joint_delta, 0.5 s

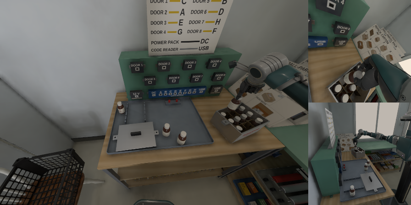R joints 83 69 -68 94 54 -90 64, 574 -437 227, -1 0 -100, 71 -70 -1, 11, tips 15 28 124, 16 64 125, 6 45 63, -10 43 56, -22 42 51. Torso joints 672. Base. Camera 136 -3 578, 73 3 -69, 4 -100 0

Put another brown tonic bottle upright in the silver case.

R498506502495498499500489t502520493i503481493m500500500r500500500l501499500 B500500500
